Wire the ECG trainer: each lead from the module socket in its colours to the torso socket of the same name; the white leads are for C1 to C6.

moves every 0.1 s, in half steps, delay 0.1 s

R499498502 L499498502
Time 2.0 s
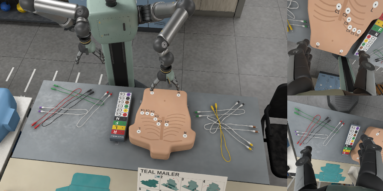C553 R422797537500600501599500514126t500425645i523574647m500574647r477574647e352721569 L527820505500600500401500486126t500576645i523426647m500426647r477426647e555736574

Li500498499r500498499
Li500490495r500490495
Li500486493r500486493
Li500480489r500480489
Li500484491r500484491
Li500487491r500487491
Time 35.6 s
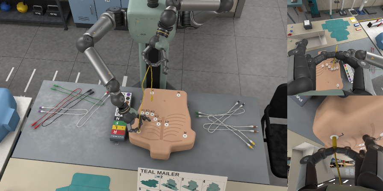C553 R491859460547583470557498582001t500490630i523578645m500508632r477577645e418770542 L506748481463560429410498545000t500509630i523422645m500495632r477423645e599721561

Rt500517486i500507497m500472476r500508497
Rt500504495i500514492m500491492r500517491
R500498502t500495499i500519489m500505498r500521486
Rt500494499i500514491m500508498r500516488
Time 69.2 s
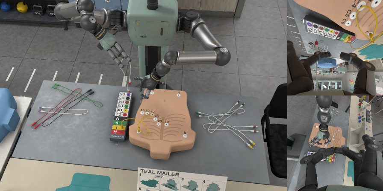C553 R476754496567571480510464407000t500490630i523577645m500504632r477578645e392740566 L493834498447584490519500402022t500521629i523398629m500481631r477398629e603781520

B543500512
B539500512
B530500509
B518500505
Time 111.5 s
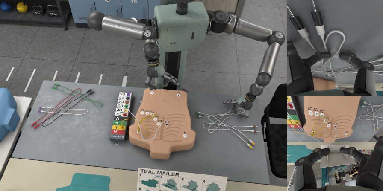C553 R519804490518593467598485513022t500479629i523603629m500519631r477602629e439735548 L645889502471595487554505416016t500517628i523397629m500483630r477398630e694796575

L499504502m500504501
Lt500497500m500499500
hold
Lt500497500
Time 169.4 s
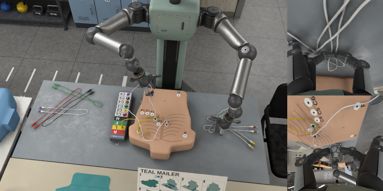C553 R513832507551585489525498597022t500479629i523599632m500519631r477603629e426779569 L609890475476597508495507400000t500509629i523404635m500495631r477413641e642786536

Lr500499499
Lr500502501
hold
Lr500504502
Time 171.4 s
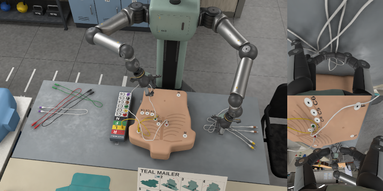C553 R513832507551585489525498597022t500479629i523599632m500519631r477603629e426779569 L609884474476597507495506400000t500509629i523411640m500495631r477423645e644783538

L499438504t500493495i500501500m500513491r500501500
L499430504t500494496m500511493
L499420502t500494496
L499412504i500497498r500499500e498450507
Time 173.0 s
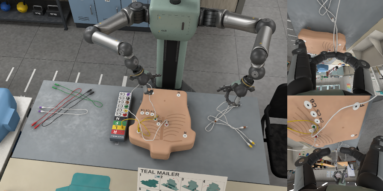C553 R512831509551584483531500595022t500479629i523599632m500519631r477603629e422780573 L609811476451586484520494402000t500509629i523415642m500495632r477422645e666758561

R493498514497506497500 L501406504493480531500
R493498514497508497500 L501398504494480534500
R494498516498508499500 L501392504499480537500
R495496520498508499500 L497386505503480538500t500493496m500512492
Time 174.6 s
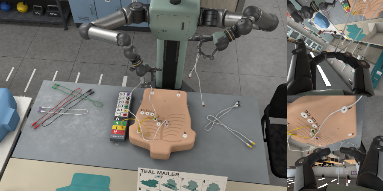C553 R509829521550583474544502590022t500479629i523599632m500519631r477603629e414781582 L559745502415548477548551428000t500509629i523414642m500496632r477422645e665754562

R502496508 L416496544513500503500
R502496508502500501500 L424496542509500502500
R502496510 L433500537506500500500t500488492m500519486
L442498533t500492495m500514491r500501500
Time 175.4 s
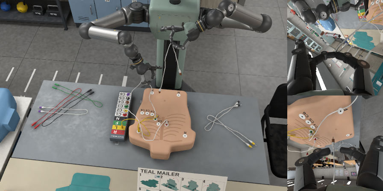C553 R510828523549584476544500590022t500479629i523599632m500519631r477603629e415781582 L530745517415549482547558434000t500509630i523414642m500496632r477424645e653748554

hold
L499500504
hold
hold
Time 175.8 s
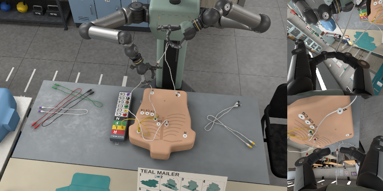C553 R510828523549584476544500590022t500479629i523599632m500519631r477603629e415781582 L528745518414548481547558434000t500509630i523414642m500496632r477422645e653748554

hold
L500498502
hold
L502498501
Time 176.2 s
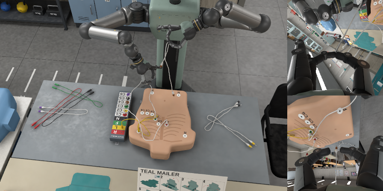C553 R510828523549584476544500590022t500479629i523599632m500519631r477603629e415781582 L528745518414548481547558434000t500509630i523414642m500496632r477422645e652748554

hold
hold
hold
hold
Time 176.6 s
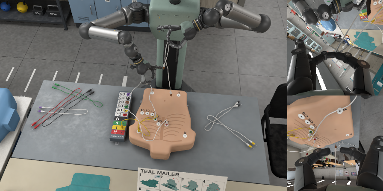C553 R510828523549584476544500590022t500479629i523599632m500519631r477603629e415781582 L529745517414548482547558434000t500509630i523414642m500496632r477422645e653748554

hold
hold
hold
hold
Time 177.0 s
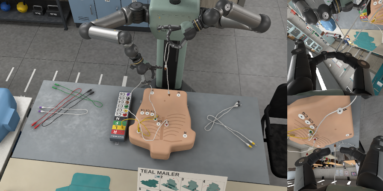C553 R510828523549584476544500590022t500479629i523599632m500519631r477603629e415781582 L529745517414548481547558434000t500509630i523414642m500496632r477422645e653748554

hold
hold
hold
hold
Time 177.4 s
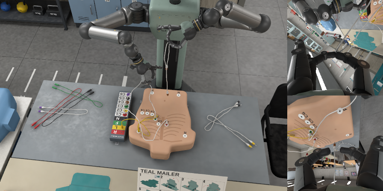C553 R510828523549584476544500590022t500479629i523599632m500519631r477603629e415781582 L529745517414548481547558434000t500509630i523414642m500496632r477422645e653748554

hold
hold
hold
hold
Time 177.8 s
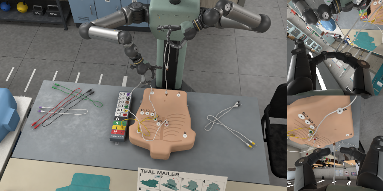C553 R510828523549584476544500590022t500479629i523599632m500519631r477603629e415781582 L529745517414548481547558434000t500509630i523414642m500496632r477422645e653748554

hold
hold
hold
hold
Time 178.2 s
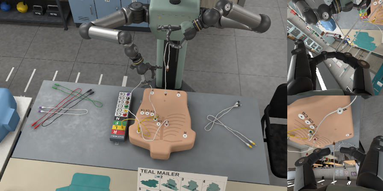C553 R510828523549584476544500590022t500479629i523599632m500519631r477603629e415781582 L529745517414548482547558434000t500509630i523414642m500496632r477422645e653748554

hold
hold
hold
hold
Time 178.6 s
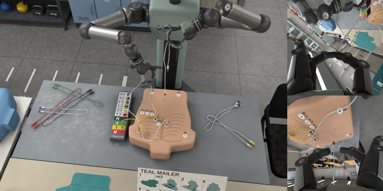C553 R510828523549584476544500590022t500479629i523599632m500519631r477603629e415781582 L529745517414548481547558434000t500509630i523414642m500496632r477422645e653748554

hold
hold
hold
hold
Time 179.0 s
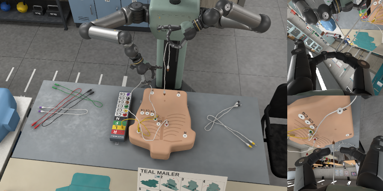C553 R510828523549584476544500590022t500479629i523599632m500519631r477603629e415781582 L529745517414548481547558434000t500509630i523414642m500496632r477422645e653748554

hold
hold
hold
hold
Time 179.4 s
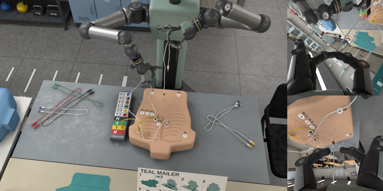C553 R510828523549584476544500590022t500479629i523599632m500519631r477603629e415781582 L529745517414548481547558434000t500509630i523413642m500496632r477422645e653748554

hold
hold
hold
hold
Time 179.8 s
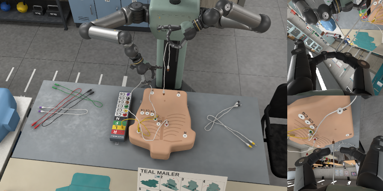C553 R510828523549584476544500590022t500479629i523599632m500519631r477603629e415781582 L529745517414548481547558434000t500509630i523413642m500496632r477422645e653748554

R510506491500498502500
R522512480
R531514476
R535512477
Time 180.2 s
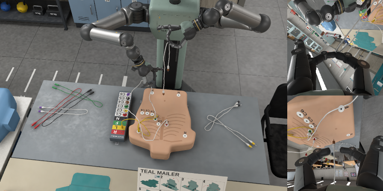C553 R514831520549584477543500590022t500479629i523599632m500519631r477603629e418781577 L529745517414548481547558434000t500509630i523413642m500496632r477422645e653748554

R534508481
R529504485
R520500491
R514500497
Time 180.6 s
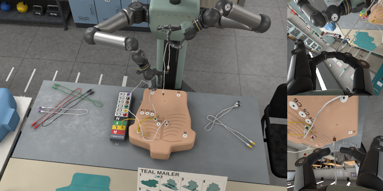C553 R521832516549584477543500590022t500479629i523599632m500519631r477603629e423782571 L529745517414548481547558434000t500509630i523413642m500496632r477422645e653748554

hold
hold
hold
R509512496
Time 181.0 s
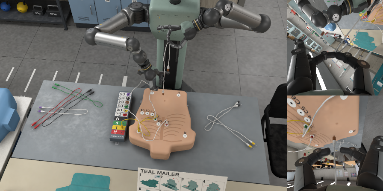C553 R521832516549584477543500590022t500479629i523599632m500519631r477603629e424782570 L529745517414548481547558434000t500509630i523413642m500496632r477422645e653748554

R518524491
R526526489e520506481
R528518489498500499500
R520510491
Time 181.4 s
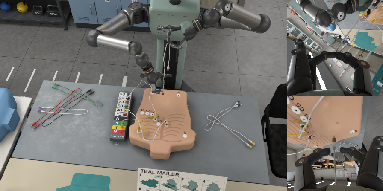C553 R526837513549584476543500590022t500479629i523599632m500519631r477603629e427783567 L529745517414548482547558434000t500509630i523413642m500496632r477422645e652749554

R514504497t500503500i500503497m500498500
Rt500506500m500495500
hold
Rm500495500
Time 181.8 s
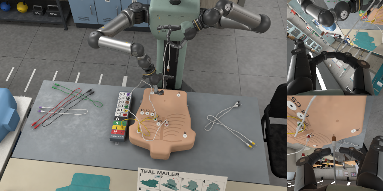C553 R528838512549584476543500590013t500484629i523598633m500515631r477603629e429784566 L529745517414548481547558434000t500509630i523413642m500496632r477422645e652749554

Rt500503500i500504496m500495500
Rt500503500m500495500
Rt500503500m500495500
Rt500504500m500495500
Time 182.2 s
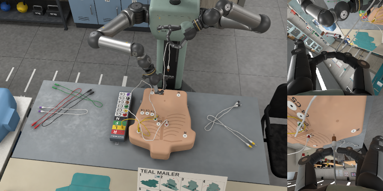C553 R528838512549584476543500590006t500486629i523598633m500510631r477603629e428784566 L529745517414548482547558434000t500509630i523413642m500496632r477422645e652749554

Rt500504500m500495500
Rt500504500m500495500
Rt500502498i500504496m500496497
Rt500507495i500502499m500488492r500497503
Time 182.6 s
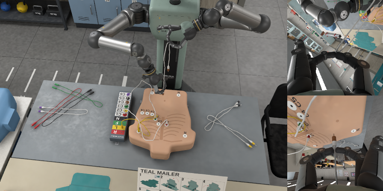C553 R528838512549584476543500590001t500489630i523598633m500508631r477603629e428784566 L529745517414548482547558434000t500509630i523413642m500496632r477422645e652749554

Rt500512491i500499501m500481486r500494505
Rt500513491i500495504m500480485r500492506
Rt500511493i500493505m500483488r500493505
Rt500507496i500492506m500488493r500494505
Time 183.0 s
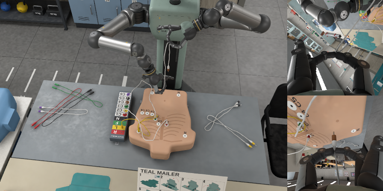C553 R528838512549584476543500590000t500490628i523593637m500506630r477595635e428784566 L529745517414548481547558434000t500509630i523413642m500496632r477422645e652749554

Rt500505497m500491495r500493504
Ri500494504r500493504
Ri500497502r500493504
R500500500t500506497i500499501r500493504
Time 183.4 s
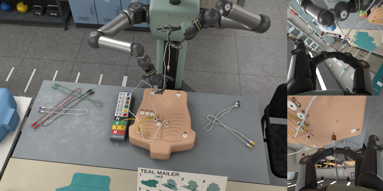C553 R528838512549584476543500590000t500489628i523588641m500506630r477587640e428784566 L529745517414548481547558434000t500509630i523413642m500496632r477422645e652749554

R488500484500498498500i500499501r500493504 L500502502
R475500467497496497500i500499500r500493504 L500506502
R465502451496496493500i500500499r500494503 L499514502
R458508440496494491500 L499526502
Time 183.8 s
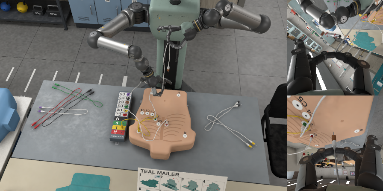C553 R523839505552582476541500591000t500489629i523587641m500507630r477580644e427786567 L529747517414548481547558434000t500509630i523413642m500496632r477422645e653750554

R453522433495492489500i500497502 L499546502
R453536433495492487500i500493504 L500564502e517528496
R463546450495492489500 L503572503
R478550470496492491500i500497502 L501570506
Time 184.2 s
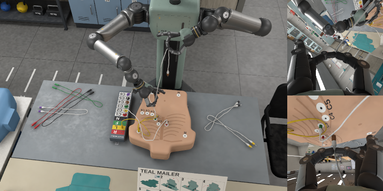C553 R514846491561576477535500594000t500489629i523582643m500507630r477578645e426791568 L529760517414548481547558434000t500509630i523413642m500496632r477422645e657756553

R491542490496496493500i500498501 L501554504
R495532497497498495500 L501538504
R498516500i500500499 L501518504
Ri500500499
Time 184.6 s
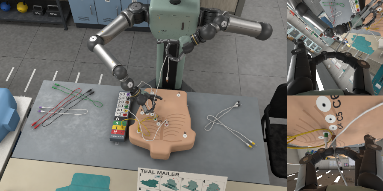C553 R512853489564573477533500594000t500489629i523581644m500507630r477578645e425795569 L529769517414548481547558434000t500509630i523413642m500496632r477422645e659760552

Ri500499500
Ri500497501
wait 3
R502498501
hold
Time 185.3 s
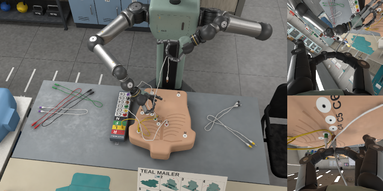C553 R513853489564573477533500594000t500489629i523578645m500507630r477578645e426795569 L529769517414548481547558434000t500509630i523413642m500496632r477422645e658760552

hold
hold
R499498502 L500502502
R497500503 L500506502
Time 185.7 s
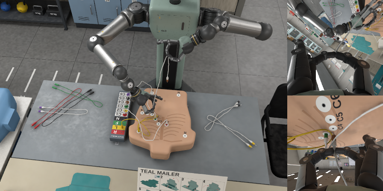C553 R513853489564573477533500594000t500489629i523578645m500507630r477578645e426795569 L529769517414548481547558434000t500509630i523413642m500496632r477422645e658760552

R495502503 L500508502
R497504503 L500510502
L501510504
R499502502 L501508504
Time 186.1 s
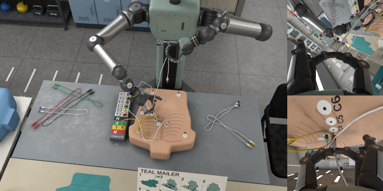C553 R512854489564573477533500594000t500489629i523578645m500507630r477578645e425796569 L529771517414548482547558434000t500509630i523413642m500496632r477422645e659762552

R501504504 L500508502
R501508504 L500508502
R500510502
R499510502
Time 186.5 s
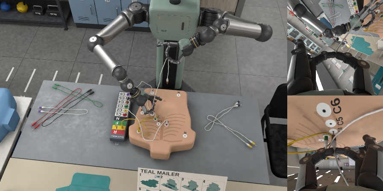C553 R512856489564573477533500594000t500489629i523578645m500507630r477578645e425797569 L529773517414548481547558434000t500509630i523413642m500496632r477422645e659763552

R500506502
Rm500489494
R500502502t500508496m500488493
Rt500509495m500486491
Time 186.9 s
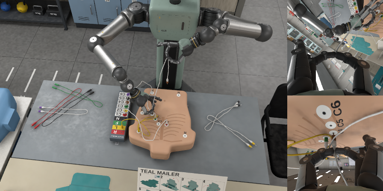C553 R512856489564573477533501594000t500489628i523578645m500506630r477578645e425797569 L529773517414548481547558434000t500509630i523413642m500496632r477422645e659763552

Rt500510494m500484490
R500504502t500516489i500502499m500476481r500502499
R500508500t500522482m500468469
R500510500t500522482i500501500m500467468r500501499
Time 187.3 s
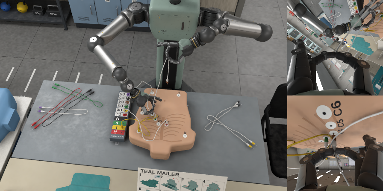C553 R512857489564573477533501594000t500491627i523579644m500506629r477579645e425797569 L529773517414548481547558434000t500509630i523413642m500496632r477422645e659763552

R500512502m500468469r500499500
R500512502t500520485i500499501m500469472
R499514504t500520487i500498501m500469474
R499516504t500519487
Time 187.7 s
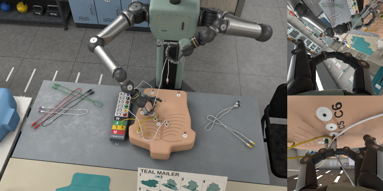C553 R512858489564573477533501594000t500492625i523579645m500505626r477578645e426798569 L529773518414548481547558434000t500509630i523413642m500496632r477422645e659763552

R497520503
R497524503m500469475
R497526505
R495530505t500519488
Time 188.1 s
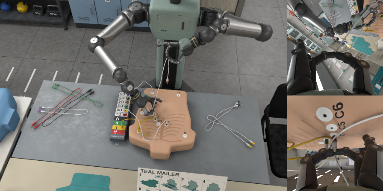C553 R513859488565573476533502594000t500493624i523578645m500504626r477578645e426798569 L529773518414548481547558434000t500509630i523413642m500496632r477422645e659763552

R495532505
R495536505
R492534508t500521484m500470470
R490532511m500469469
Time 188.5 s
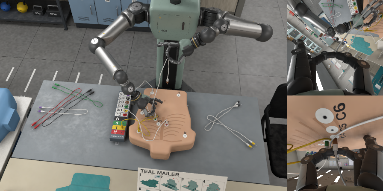C553 R513861488565573478533499594000t500493627i523580644m500502629r477578645e427799568 L529773517414548481547558434000t500509630i523413642m500496632r477422645e659763552

R491534513
R491536513t500521482
hold
Rm500468468
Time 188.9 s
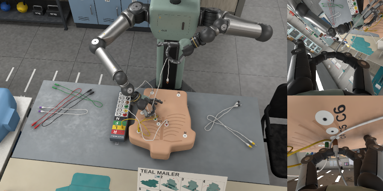C553 R513861488566573479533497594000t500493627i523580644m500503629r477578645e428799567 L529773517414548481547558434000t500509630i523413642m500496632r477422645e659763552

hold
hold
R498500500500500500500
hold
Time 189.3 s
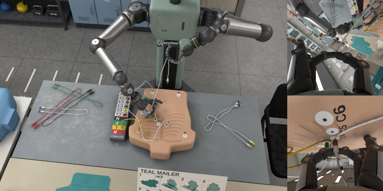C553 R513862488566573482533494594000t500493627i523579645m500503629r477578645e429799566 L529773517414548481547558434000t500509630i523413642m500496632r477422645e659763552

R496500501
hold
hold
hold
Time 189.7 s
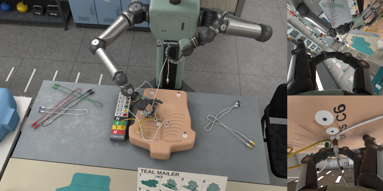C553 R513861487566573480533496594000t500493627i523578645m500503629r477578645e428799567 L529773518414548482547558434000t500509630i523413642m500496632r477422645e659762552

hold
R500498502500500500500
hold
R499498502
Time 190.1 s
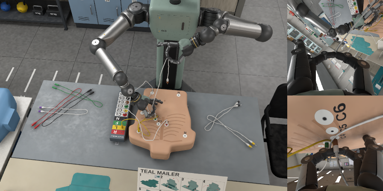C553 R514861487566573481533495594000t500493627i523578645m500503629r477578645e429799567 L529773517414548482547558434000t500509630i523413642m500496632r477422645e659763552

hold
Rt500520483i500501500m500469470
Rt500512490i500505498m500480482r500508496
Rt500497499i500510494m500500496r500517491
Rt500488502i500515491m500513501r500520488
